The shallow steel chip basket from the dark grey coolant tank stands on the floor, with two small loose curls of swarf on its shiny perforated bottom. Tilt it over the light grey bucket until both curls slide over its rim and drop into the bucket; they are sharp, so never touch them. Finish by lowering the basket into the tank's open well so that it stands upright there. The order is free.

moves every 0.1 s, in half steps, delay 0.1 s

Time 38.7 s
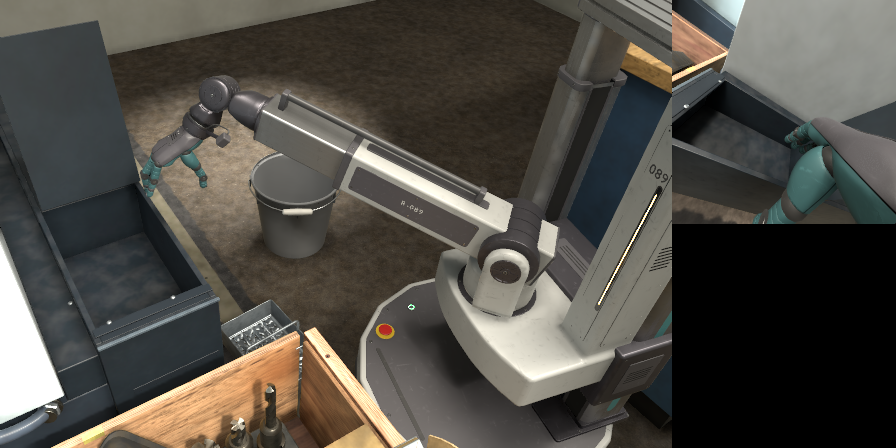C541 R430699506500600500406500465093t515490622i521603619m504605623r487605619l472601598e477656511

hold
R504508505499504498500t500504500i500497501m500496500r500496500l500498501
R511518514498510497500t500507500i500494502m500493500r500493500l500495503
R518532527498516494500t500510500i500491503m500490500r500490500l500493504
R526544538497522492500t500510500i500490503m500489500r500490500l500493503
R533554543494528489500t500511500i500489502m500489500r500490500l501493503
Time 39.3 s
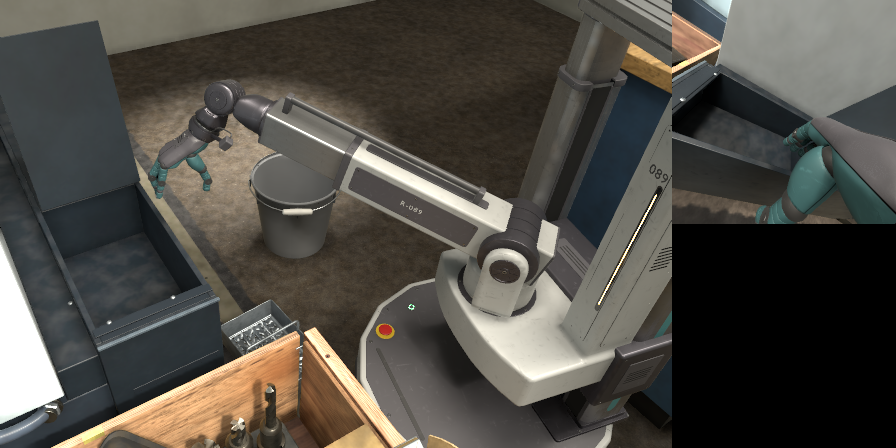C541 R434705511503600498403503476079t515500622i521594622m504595623r488595620l472594602e481661513

R537564548493532488500t500511500i500489501m500489500r500489500l501493503
R535572549496532488500t500510500i500489501m500489500r500489500l500494502
R533578546496532488500t500507500i500490500m500489500r500489500l500493502
R529584541495534486500t500506500i500489500m500489500r500490500l500492502
R524588537493534488500t500505500i500491500m500489500r500490500l500493502
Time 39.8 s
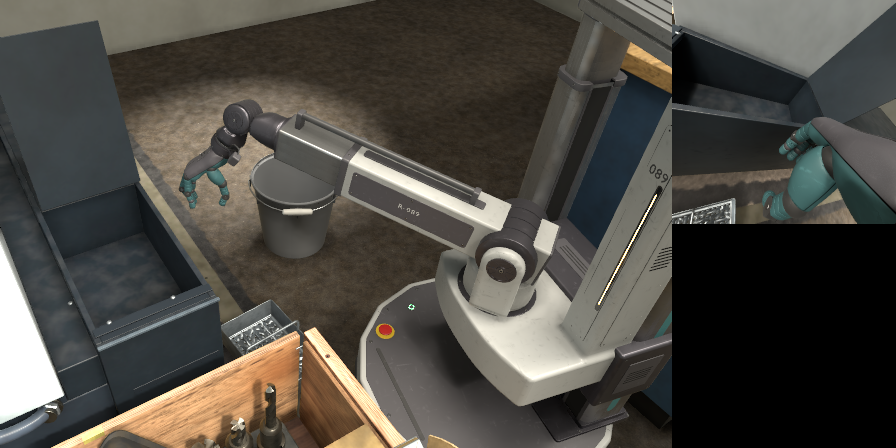C541 R444725523513599489401513506048t515514622i521577623m504577623r488578620l472583606e487676520

R521590534493534488500t500506500i500495500m500495500r500494500l500493502
R519594531496534488500t500507500i500495500m500495500r500494500l500493501
R518596529496534488500t500508500l500496501
R519598528493534488500t500498500i500497500l500495500
R519598528494534489500t501509497i500493499m500496499l500496500
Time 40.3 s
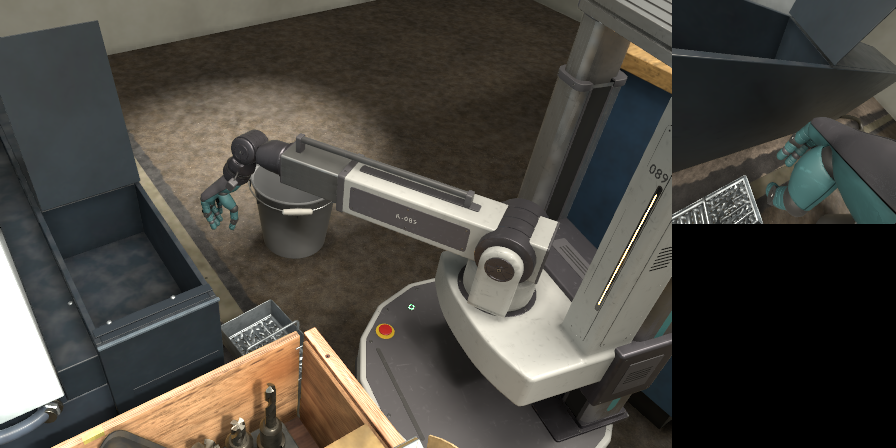C541 R449748531518596478409524532031t515523622i521569623m504569623r488569620l472575608e489691524

R520600525496532488500t500502500i500499500m500500499l500498500
R520600525496534488500t500504500i500499500m500499500l500499500
R520598525494534489500t501511497i500495499m500498499
R520594523495532491500t500501500i500502500m500501500
R519582521498528491500
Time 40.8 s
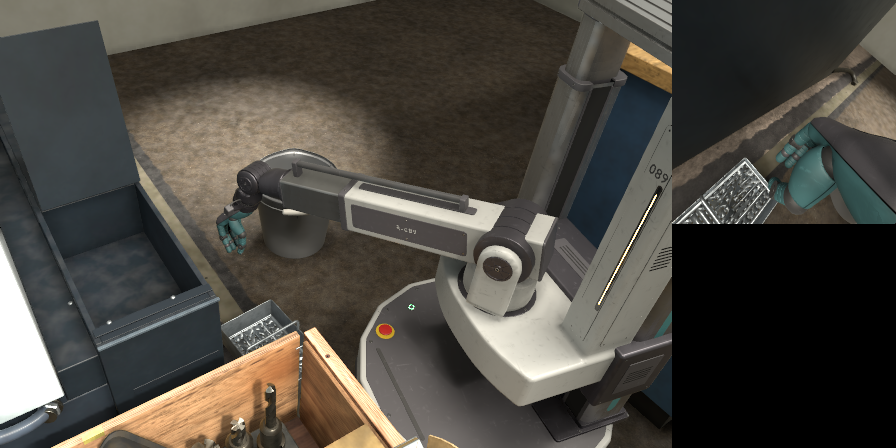C541 R454775538518592466426536557019t516531620i521564622m504566622r488569620l472571608e489713528

R514564515497522492500m500502501
R510548510498516494500
R506528505500510497500
R502510503
hold
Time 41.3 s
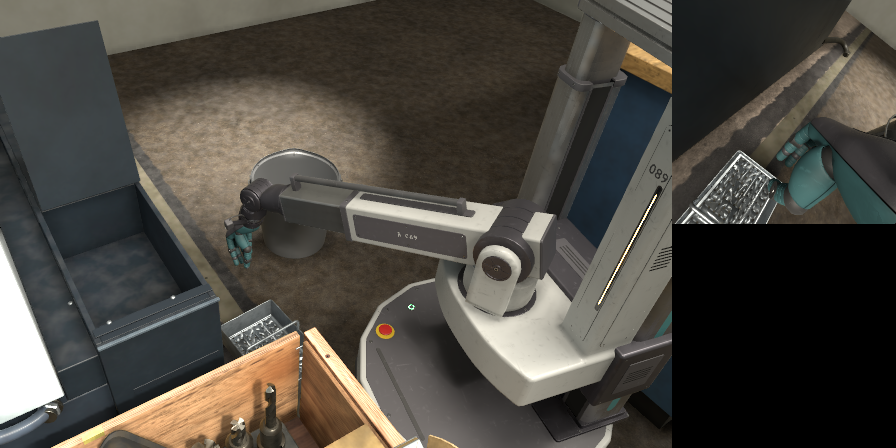C541 R457788540517591462438540567026t515527622i521568623m504569623r488569620l472571608e490726531

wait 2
R500504500
R500514500e500514500
R499528498e500528500
R499542498e498540501
R500552500e500550503
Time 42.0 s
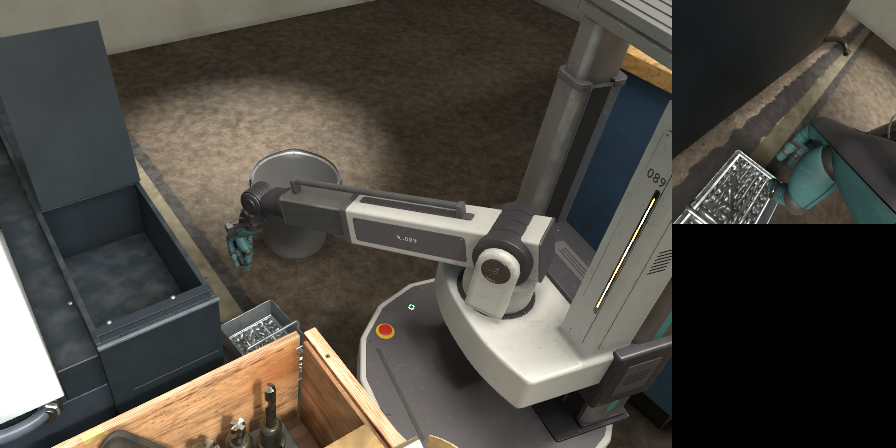C541 R457793541517591462438540567026t515527622i521568623m504568623r488569620l472571608e490732531

R500550500e500550500
R500546500e500546500
R500546500e500546500
R500546500e500546500
R499544498e500544500
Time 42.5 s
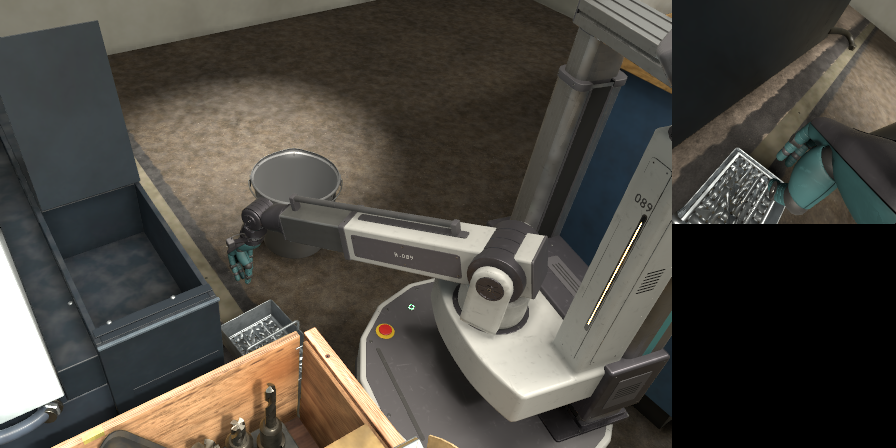C541 R457806541517591462438540567026t515527622i521568623m504568623r488569620l472571608e490745531

R499540498e500540500
R500538500e500538500
R500542500e500542500
R500538500e500540500
R500526500e500528500
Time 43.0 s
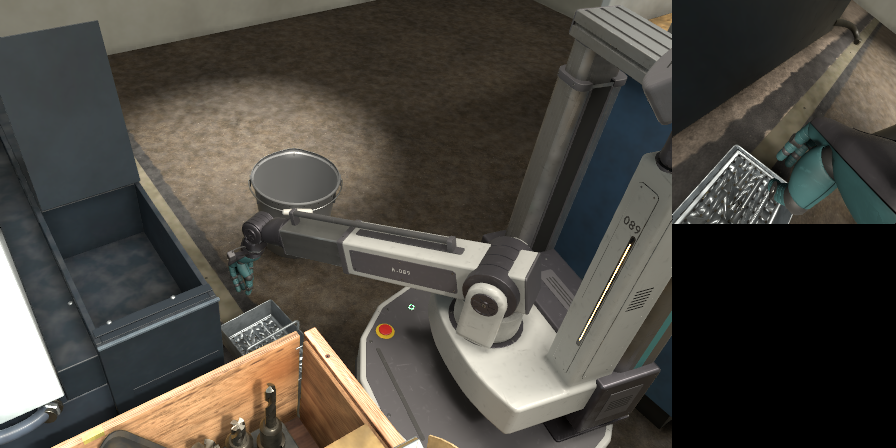C541 R457816541517591462438540567026t515527622i521568623m504568623r488569620l472571608e490754531

R500512500
hold
hold
hold
R500502500
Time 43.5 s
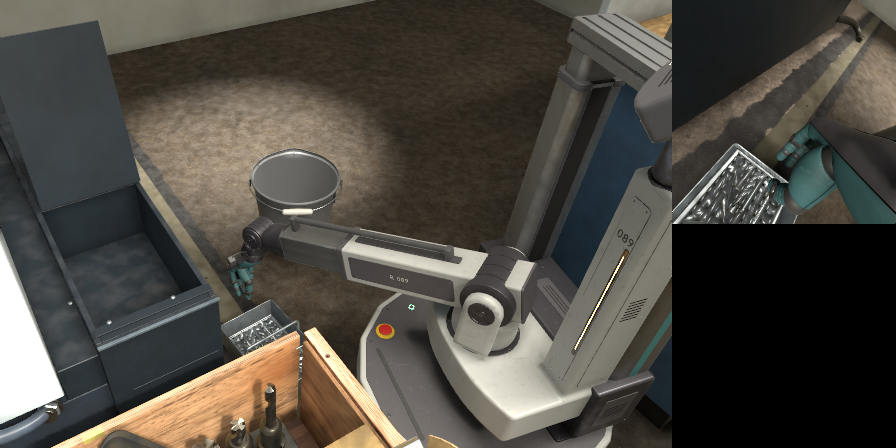C541 R457820541517591462438540567026t515527622i521568623m504568623r488569620l472571608e490757531

hold
R500514500
R501528502
R501546502499500498500
R501558502
R500564503
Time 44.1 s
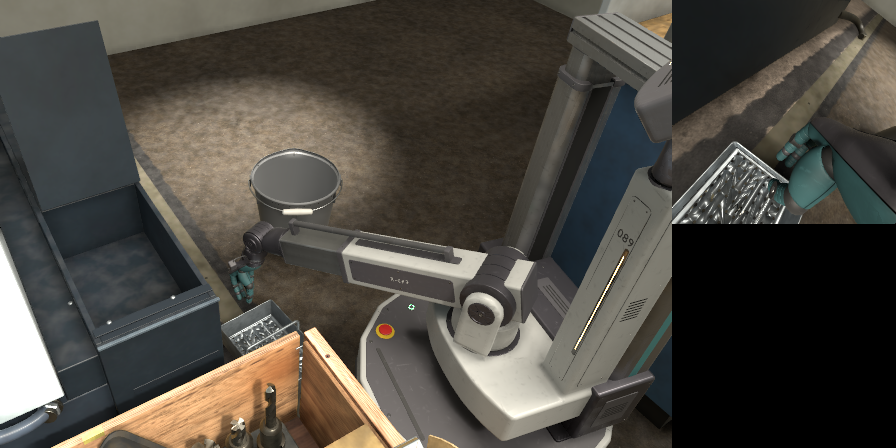C541 R458825541517591462438540567026t515527622i521568623m504568623r488569620l472571608e490762531

R500564500
R500562500
R500556500
R500544500
R500532500
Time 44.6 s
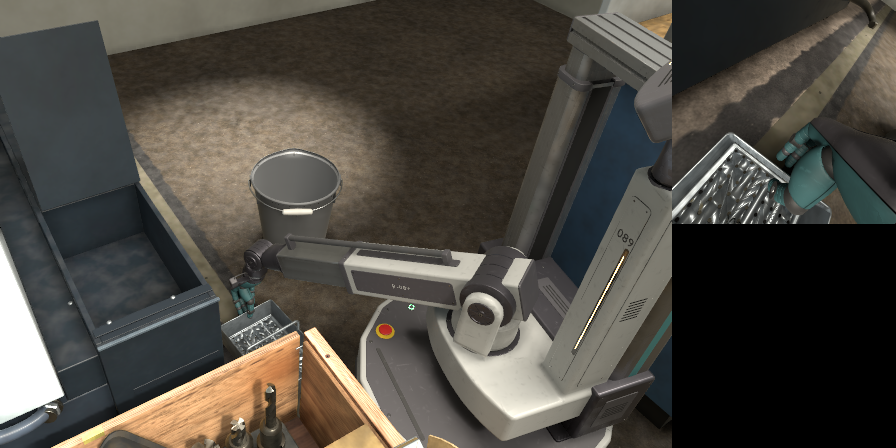C541 R458842541518590461438541567026t515527622i521568623m504568623r488569620l472571608e489777532

R502520499
hold
hold
hold
R498516501t500502500i500497500m500497500r500496500l500496500
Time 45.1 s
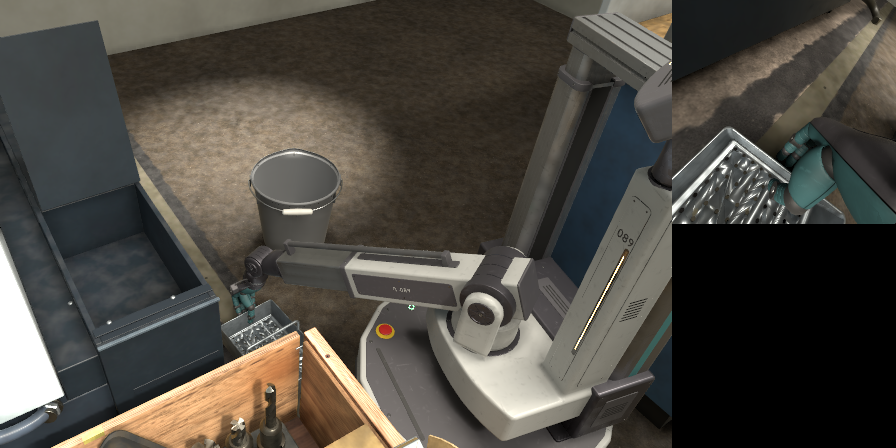C541 R458847541518591461438541567026t515527622i521568623m504568623r488569620l472571608e489781532

R498530501t500505500i500495500m500495500r500494500l500493500
R498532501i500495500m500495500r500494500
R500522500501500502500t500504500i500494499m500495500r500494500l500495500
R500512500t500504500i500495499m500495500r500494500l500496500
Ri500496499m500495500r500494500l500496500
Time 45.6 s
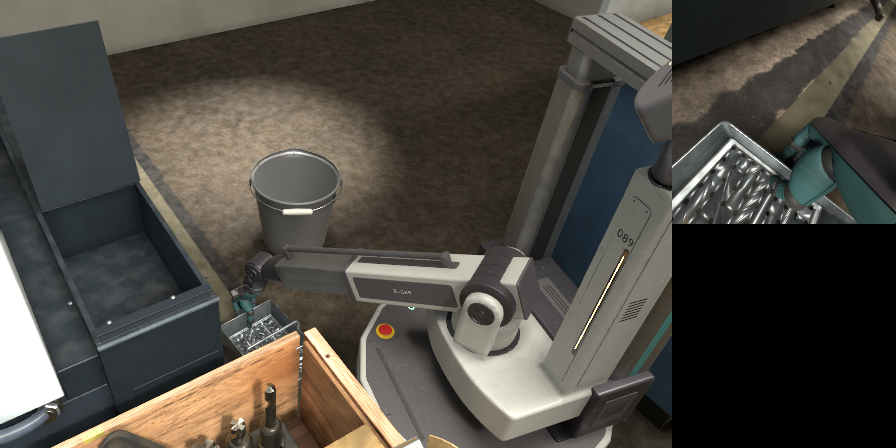C541 R457853541517591462437540567013t516533622i521560622m504561623r488560620l472563608e489786532

Rt499504500i500499500m500495500r500494500l500496500
Rt499504500m500495500r500494500l500496500
Rt500504500m500495500l501496500
Rt500504500i500498500m500499500r500498499l501496499
Rt500499500i500496499l500496499
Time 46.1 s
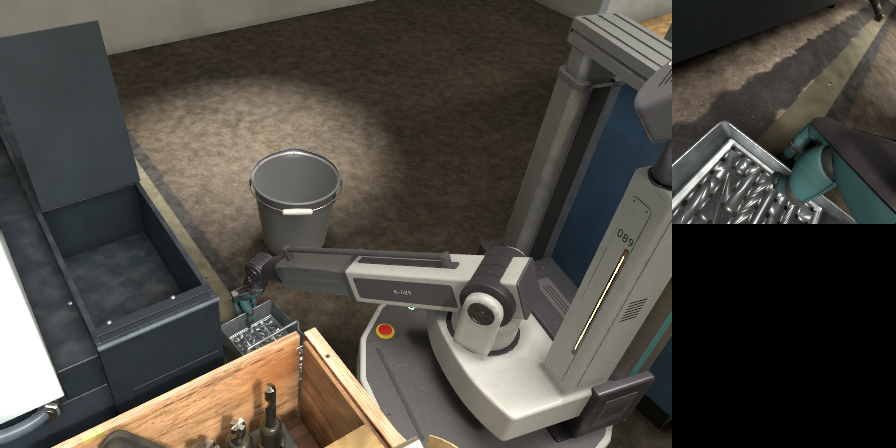C541 R457853541517591462437540567005t515537622i521560622m504555624r487554620l472557608e489786532

Ri500495499
Ri500496499l500500501
Ri500497499
Rt501507498m500497499l500499500
Rt503521491i499491497m500493497r500497499l500497499
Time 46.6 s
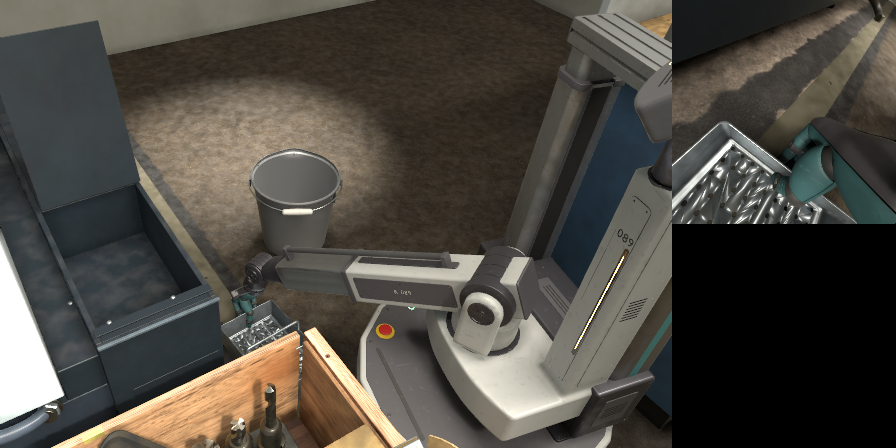C541 R457853541517591462437540567004t515536622i521554621m504556623r487553619l472555607e489786532

Rt505532482i499484493m501490495r501496498
Rt505534480i499481492m501489494r501495498l500499500
Rr501495498
R500498500i502482492
R500494500
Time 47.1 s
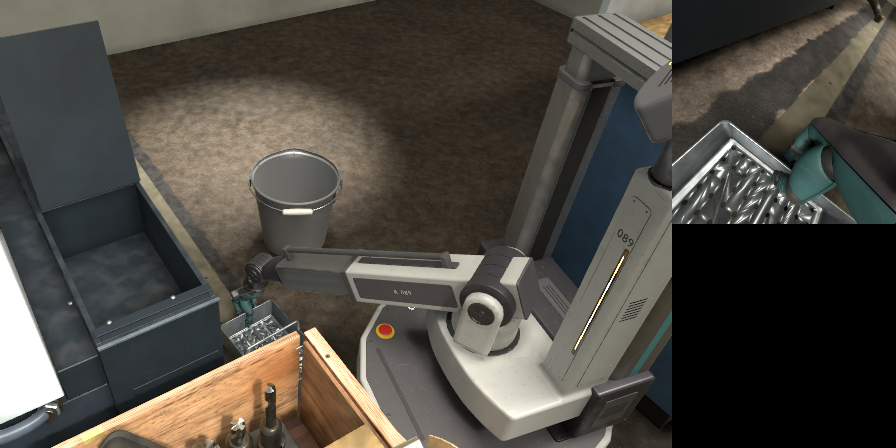C541 R457853541517591462437539567000t515540621i519552620m504554622r488552619l472552607e489786532

R500486500
R499470498500500500500
R500454500
R501440512503500500500
R502430526503502500500
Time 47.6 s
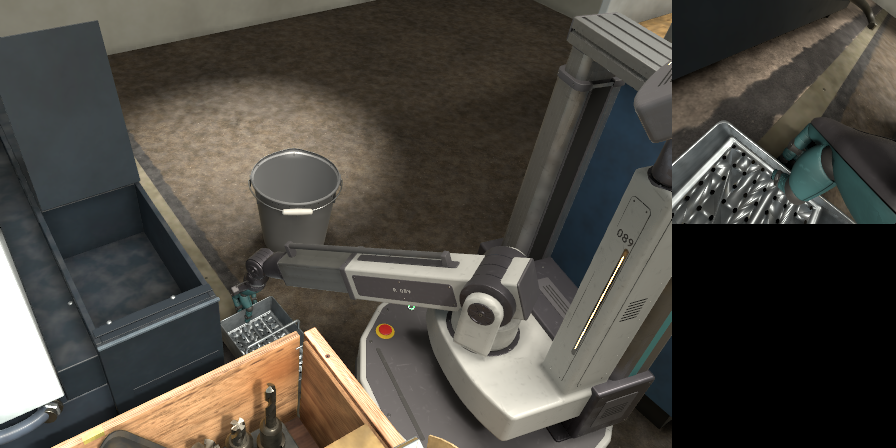C541 R457846541515592464437537568000t516540621i521554621m504554622r488553619l472552607e490782531

R504418545503504500500
R506416556503506500500t503531482i498480491r501495498
R505418559504506502500
R505416559504506502500
R507414555504504502500
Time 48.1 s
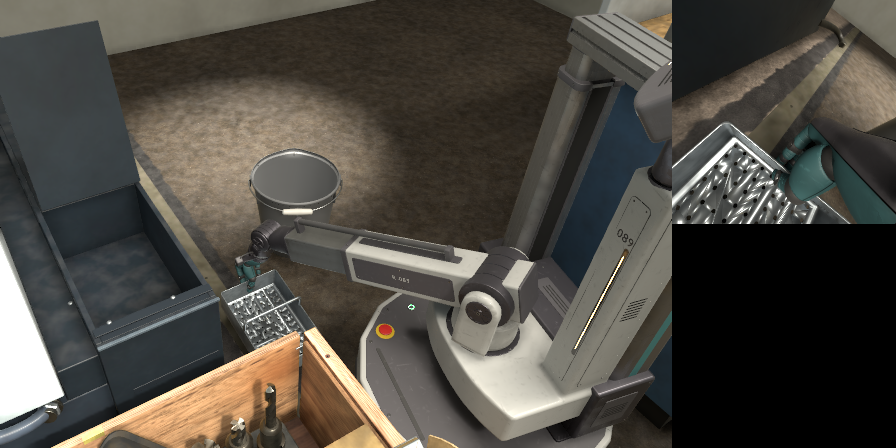C541 R459823556509595471439529574000t516540621i522554621m504555622r488552619l472552607e494761539

R507414555504504502500
R507414552505506504500
R509414554507506502500
R509414554507506502500
R507414552508504504500
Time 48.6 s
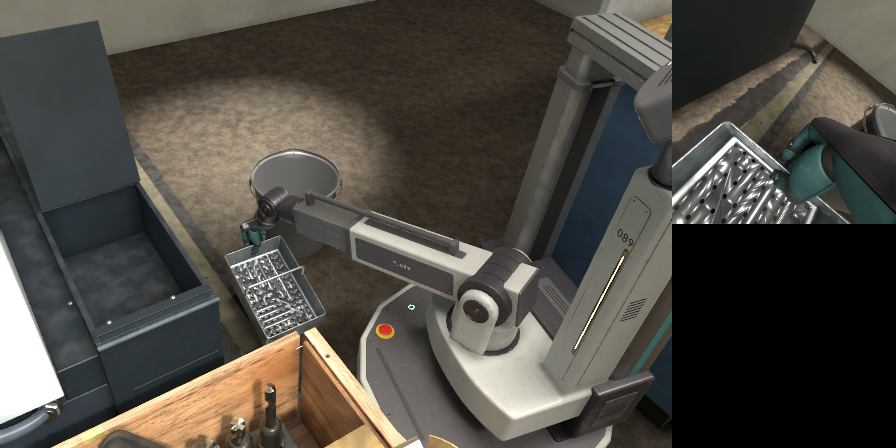C541 R461803570504598478441519578000t516540621i522554621m504555622r488552619l472552607e498747545

R508422547508504504500
R508434540504504502500
R507450532503504500500
R504464522
R501480512499502498500
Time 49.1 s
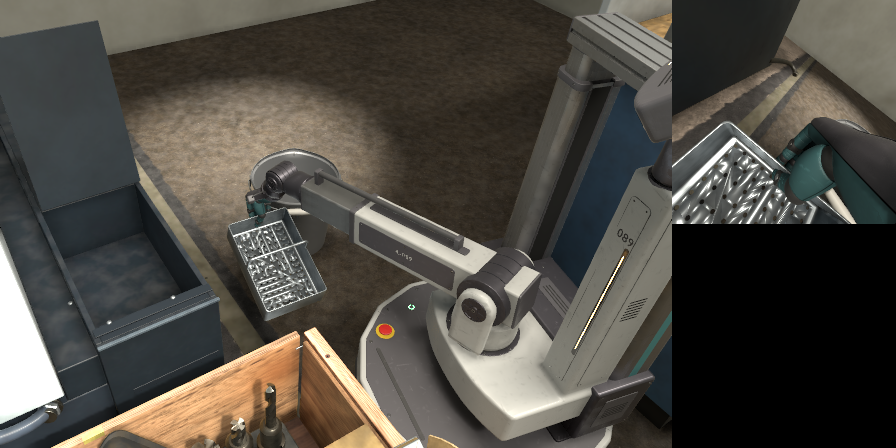C541 R463786581499599487443510581000t516540621i522554621m504555622r488552619l472552607e502733550

hold
hold
Rt502531482r501495498
hold
hold
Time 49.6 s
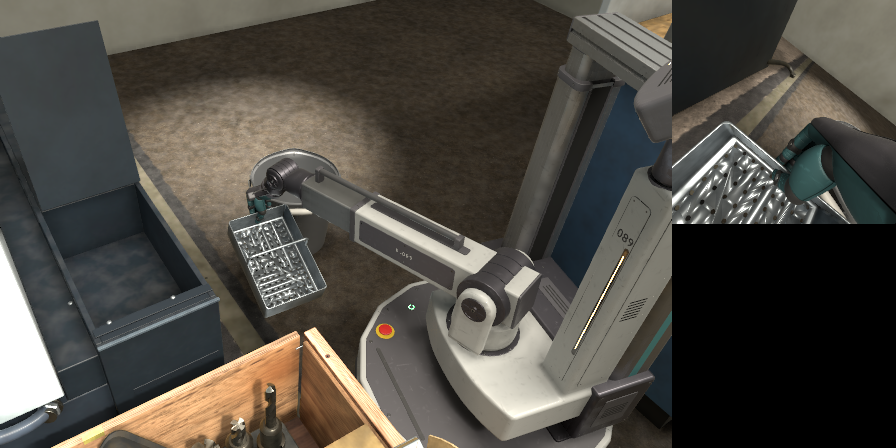C541 R463785582498599488443509582000t516540621i522554621m504555622r488552619l472552607e502732551

R499496498
hold
R499496498
hold
hold
R502480509497500500500
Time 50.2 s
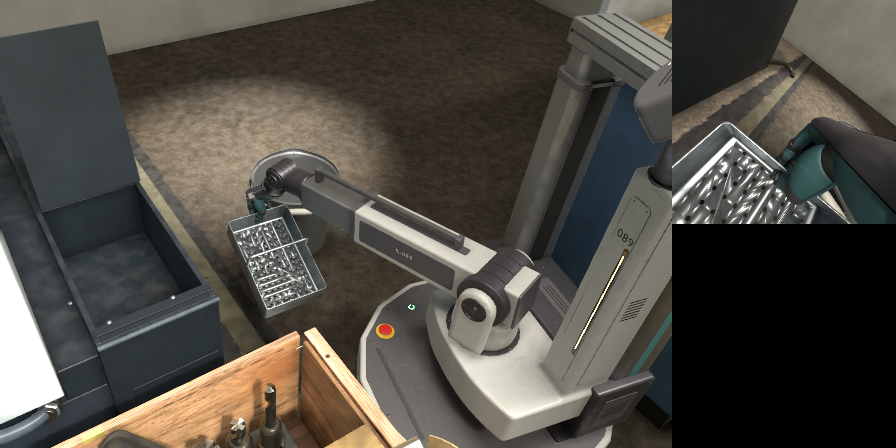C541 R463785582498599488443509582000t516540621i522554621m504555622r488552619l472552607e502732551

R505462519501502502500t501530482i497479490
R509444531504504502500
R510432543505504504500
R512418554509504505500
R515412562510506507500
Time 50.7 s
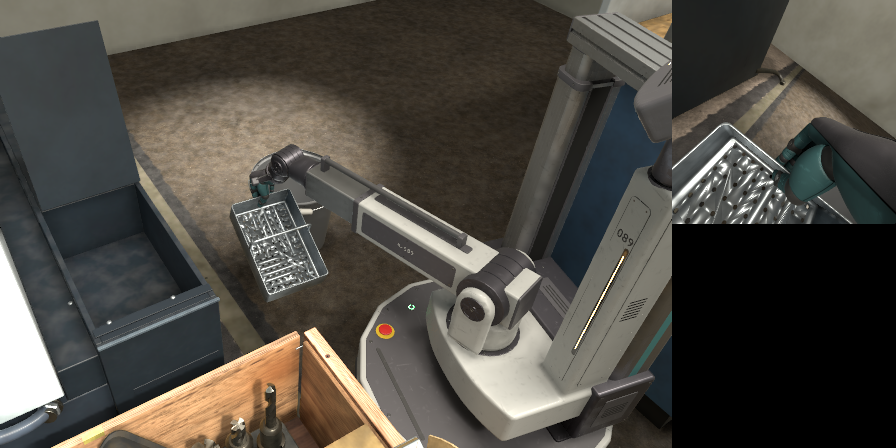C541 R465773590493600494445501584000t516540621i522553621m504554622r488552619l472552607e504724553

R518412567510506507500
R518414569510506507500
R517418571512506506500
R518420572513506507500
R519420574513506507500
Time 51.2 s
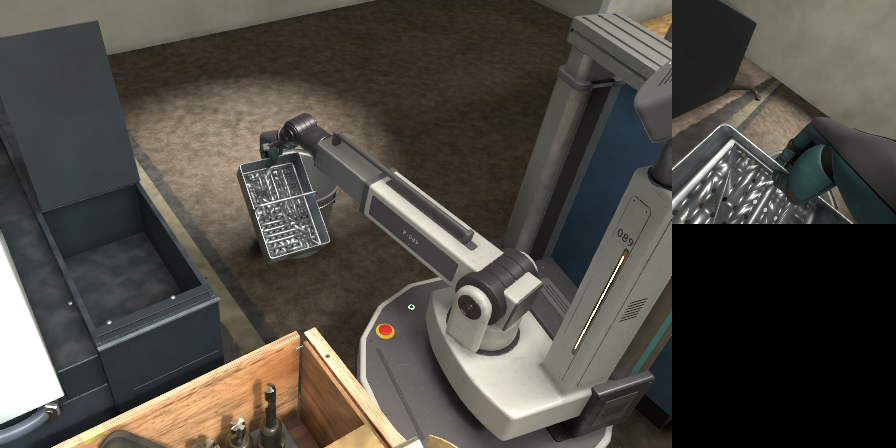C541 R470748611484598510451483585000t516540621i522553621m504554622r488552619l472552607e511707565

R519422574513504507500
R519424577515504509500
R519428577516506508500
R518430579519506508500t502531483i497481491m500491496r500494497
R518434582520504510500
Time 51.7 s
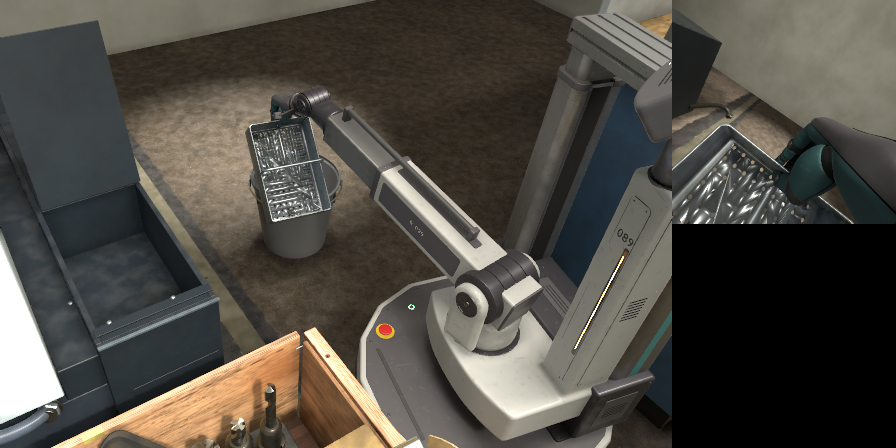C541 R475731630478594525456467584000t515540621i522553621m504554622r488552619l472552607e516699575

R518438585523504513500
R516442586525504513500
R518450585531504514500
R518458579532504516500
R517466568534502514500
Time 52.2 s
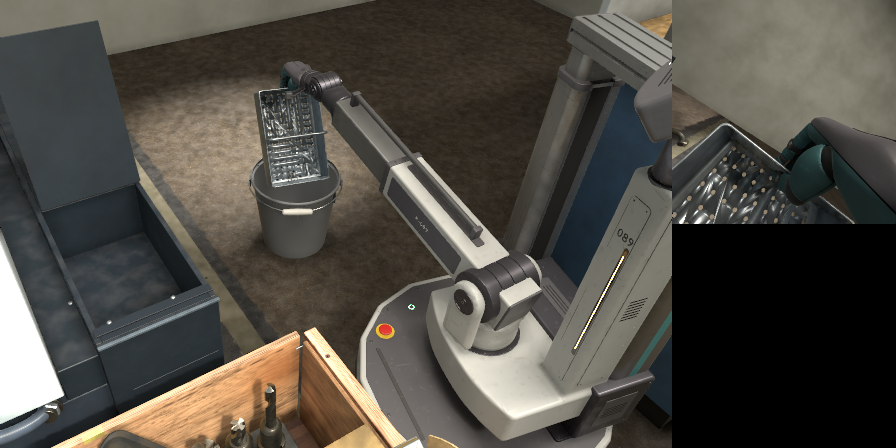C541 R480716654468581549464442573000t515539621i522552620m503553622r488551618l472552607e521696589

R516472556534502514500
R516480541534502514500
R517484525535502516500t502532482r501496498
R517490509535500516500
R518492494534500514500
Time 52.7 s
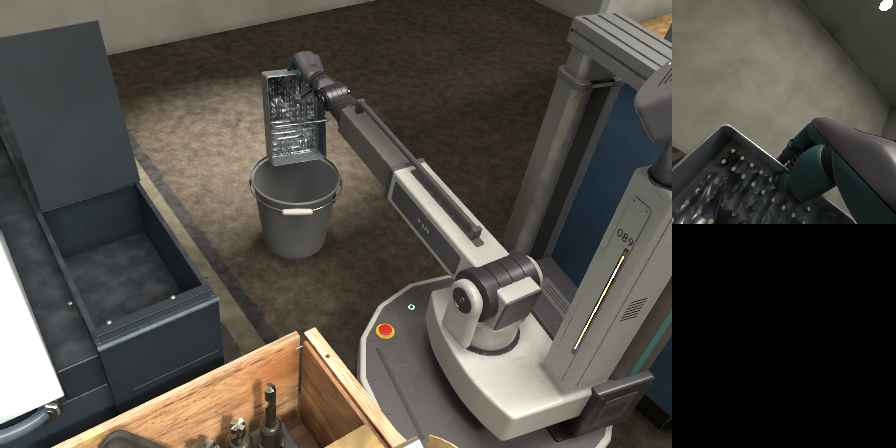C541 R484710667459555572475417550000t515539621i522551620m503553622r488551618l472552607e526707597

R518496481534500514500
R518498474533500517500
R516498468533498517500
R516500468533498517500t503533481r500497499
R514502469535498519500
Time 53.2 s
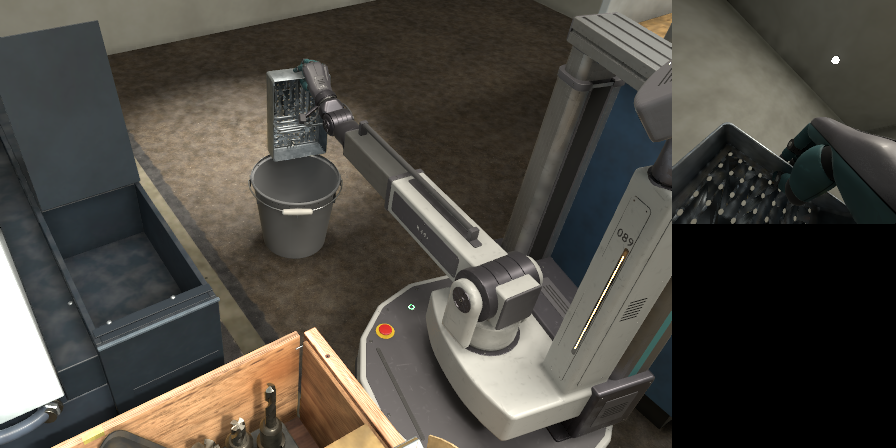C541 R489709661452520585490402518000t514539621i522551620m503552622r488551618l472552607e531726593

R511504471535498519500
R510504474533498517500
R510504474533500517500
R510506474535500519500
R510506470535498519500m501494497r501495498l501498499
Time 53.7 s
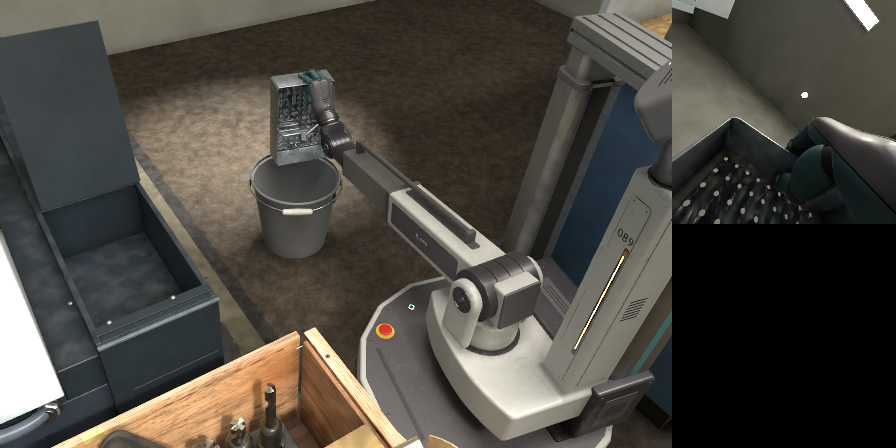C541 R492710655450489586504401489000t514539621i522551620m503552622r487552619l472552607e531739594

R513506465535498519500
R515506458536498518500
R519508453536498518500
R521510449535498516500t504532482i497481491l500505501
R524512443535496516500
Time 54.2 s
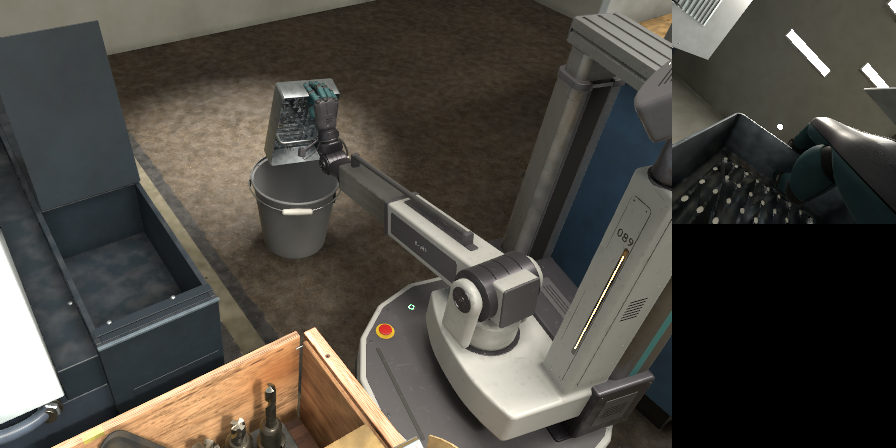C541 R497712643454455576520411459000t514540621i522552620m504552622r488551618l472552606e529753596

R526516439536496518500
R525516440533498517500l500503500
R523516447528498514500
R517512459523498510500
R512508473519498508500m501495497l500503501
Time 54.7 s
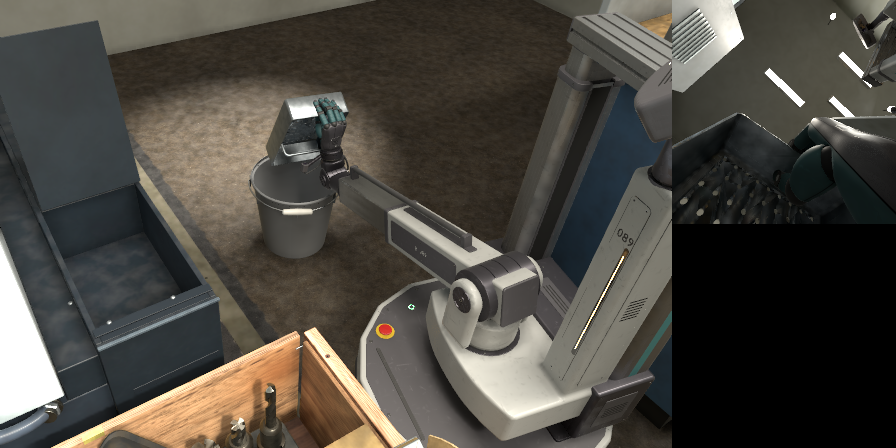C541 R504716627460431560531428438000t514540621i521553620m504552622r487551619l473558607e530763595

R505502486
hold
Rm500495498l500496499
hold
R500494500504500502500
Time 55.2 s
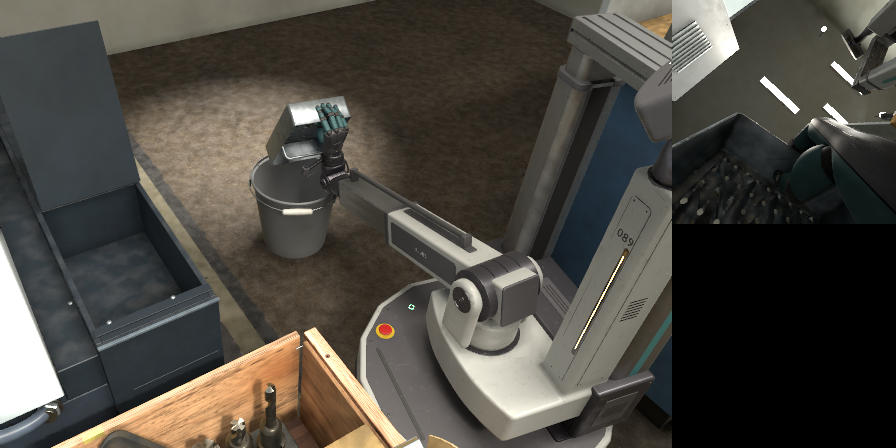C541 R505717625461427556533432435000t514540621i521553620m504552622r487551619l473559608e530766595

Rl500502500
R496490505503500500500
R489482516496500498500
R483470531488500494500t505532482i498480490l500502500
R480462543481500492500
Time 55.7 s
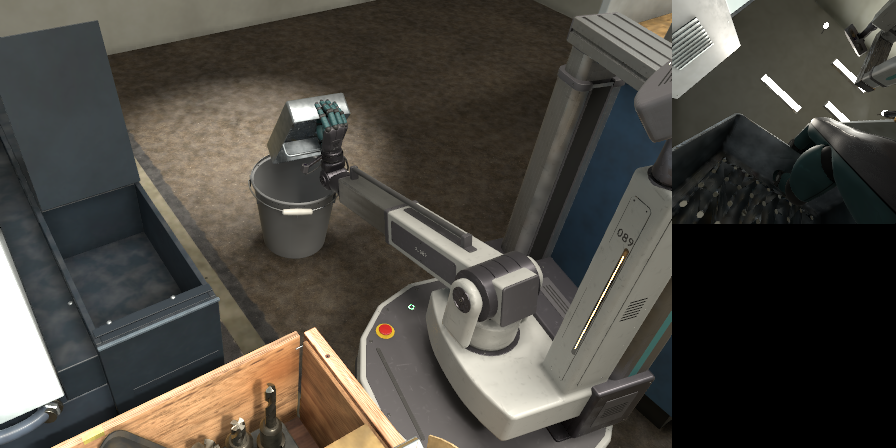C541 R504715627460429558532429437000t514540621i521553620m504552622r487552619l473559607e530764596

R477454553476500488500
R472450559469500486500t505531482r501494497l500502500
R472450559468502484500
R474454555468502484500
R478456550467500483500
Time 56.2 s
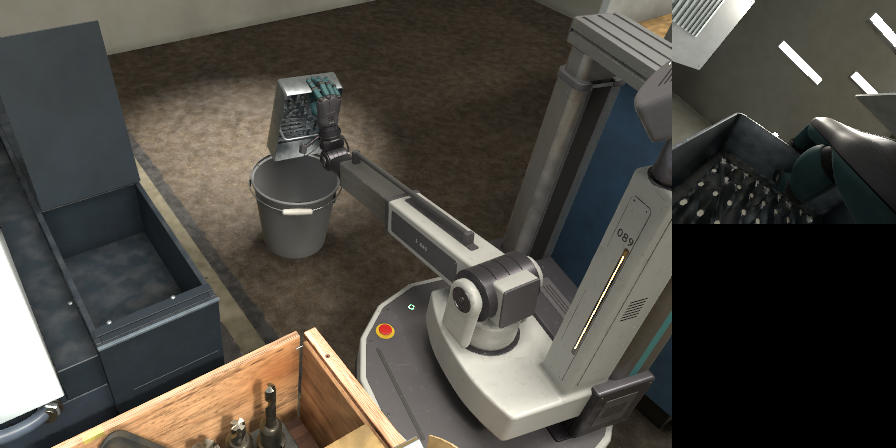C541 R497705643453453574522412458000t514540621i521553620m504552622r487552619l473562607e529751597

R480458546467500483500
R481460540467502483500
R481462535468502482500
R481462527467500480500
R481464522467500480500
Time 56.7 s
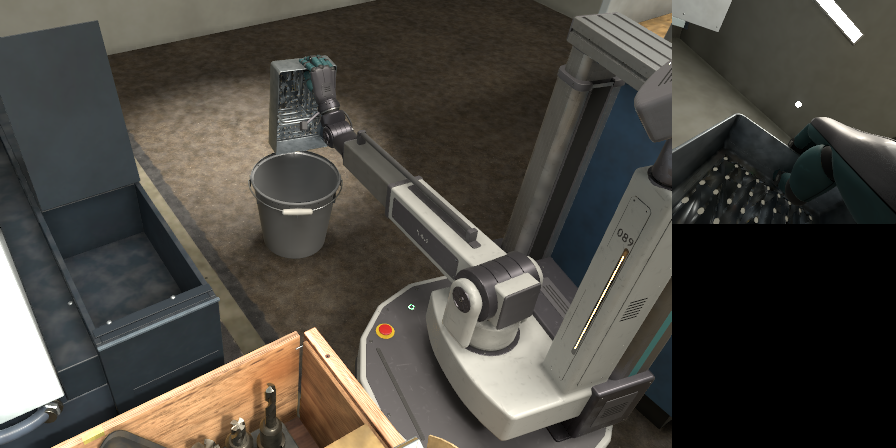C541 R491697655448486584506401487000t514540621i521552620m504552622r487551619l473562607e530732596

R479464516467500480500
R477464510465500481500
R474462500465500481500
R470462490468500482500
R464462480468500482500
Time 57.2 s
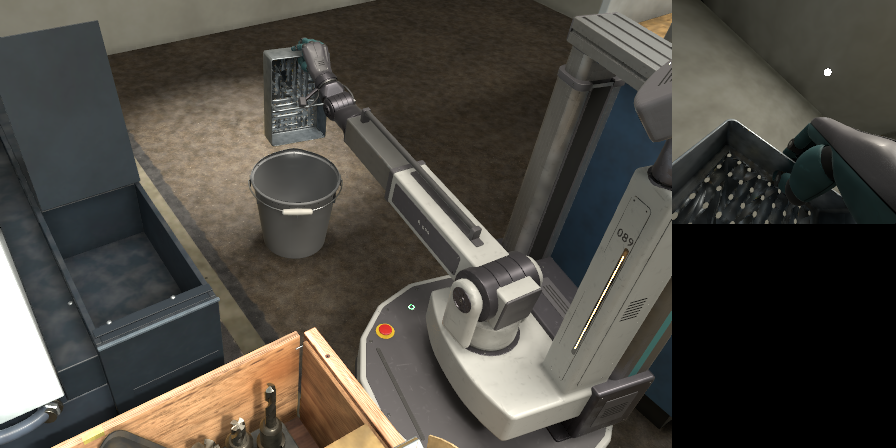C541 R485689658448522583489402519000t514539621i521551620m504552622r487551618l473562607e530711592

R457462467467500480500t505532482i498482492r501496498l500501500
R452460451465500481500
R444458434467498483500t505533481r501497499
R440458422471498485500i498485492m500496498
R437462415473496485500t506535480i498485493
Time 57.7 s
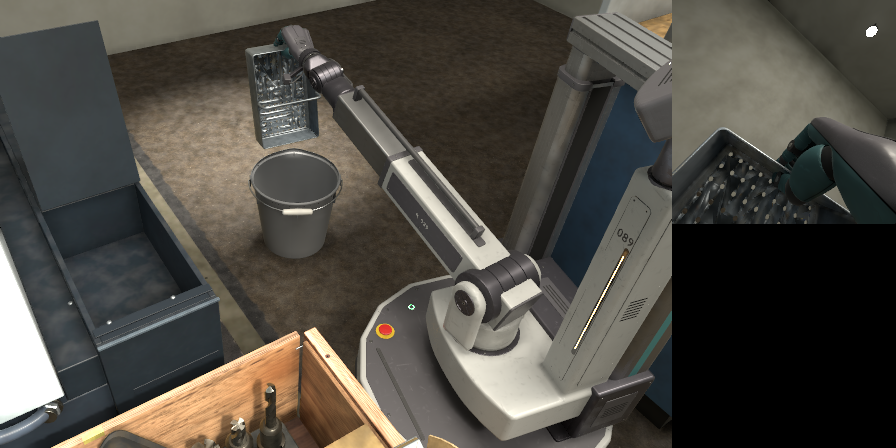C541 R473681646454554571473416547000t514538622i521549619m504552622r488551618l473563607e521687582

R439464411476496488500
R442466408480494490500
R445468409481494489500
R444468407483494491500
R445470406485496491500
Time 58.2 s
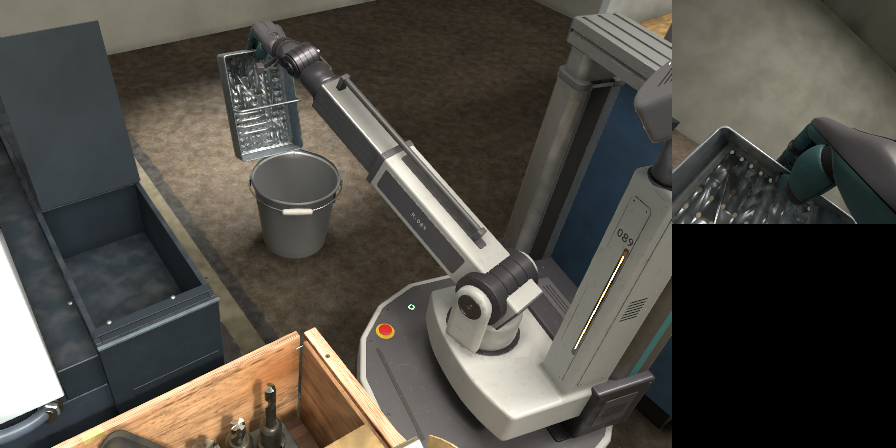C541 R457674622458571557463430561000t515538622i521550620m504552622r488551618l473563607e509669564

R447472405484496489500
R448472406485496491500
R448474403485494491500
R452476408485494491500
R458478419488496491500
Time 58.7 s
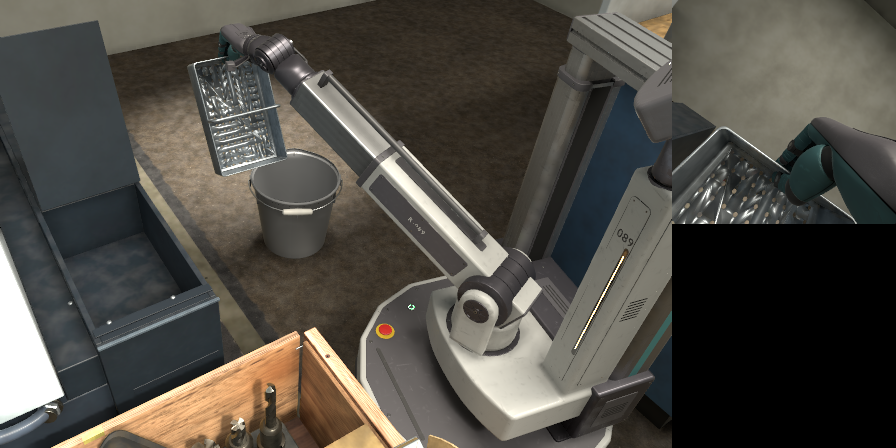C541 R443668597461580546456440567000t515538622i521550620m504552622r488551618l473563607e496658546

R464482434491498495500
R475486451492498496500
R486490468
hold
hold
